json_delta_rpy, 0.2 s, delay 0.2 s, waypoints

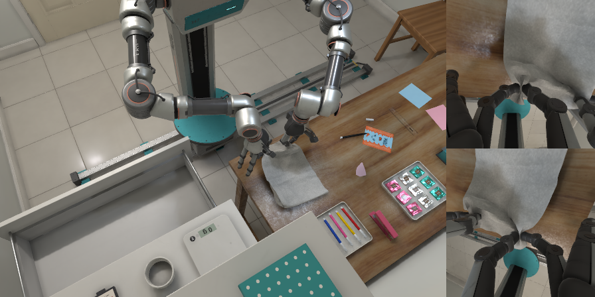R 634 -82 820, 9 30 -95, 22 -93 -27, 0, tips 0 -10 145, 23 100 132, 0 7 145, -23 99 132. L 644 40 806, 3 -9 -100, 5 -99 10, 1, tips 0 10 145, 23 -100 131, 0 -8 145, -23 -100 131. Base. Camera 1046 -501 1857, -42 25 -87, 50 87 1

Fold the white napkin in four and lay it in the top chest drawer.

{"right": {"position": {"x": 14.6, "y": 0.0, "z": 33.5}, "rotation": {"roll": -3.2, "pitch": -0.2, "yaw": -0.5}, "thumb": {"thumb_x": 0.0, "thumb_y": 2.7, "thumb_z": -0.4}, "index": {"index_x": 0.0, "index_y": 3.5, "index_z": -3.3}, "middle": {"middle_x": 0.0, "middle_y": -5.7, "middle_z": -2.7}, "ring": {"ring_x": 0.0, "ring_y": 0.2, "ring_z": 0.6}}, "left": {"position": {"x": 8.8, "y": -0.7, "z": 52.8}, "rotation": {"roll": -2.6, "pitch": -1.9, "yaw": -2.5}, "grip": 0.00, "thumb": {"thumb_x": 0.0, "thumb_y": -2.9, "thumb_z": -1.1}, "index": {"index_x": 0.0, "index_y": 0.7, "index_z": 0.7}, "middle": {"middle_x": 0.0, "middle_y": 7.9, "middle_z": -3.4}, "ring": {"ring_x": 0.0, "ring_y": 0.8, "ring_z": 0.5}}, "base": {"forward": 0.1, "left": 0.7, "turn_left": 0.0}}
